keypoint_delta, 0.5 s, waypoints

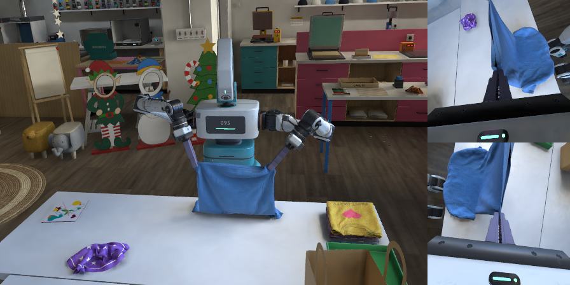R -110 687 1557, 30 91 -28, -16 -24 -96, 3. L 210 689 1505, -64 76 -9, 15 24 96, 3. Base. Camera 1725, -1 35 94, 100 4 0

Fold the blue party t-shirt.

R492564453497496477495488471 L491563451499498481497490475 B500500500
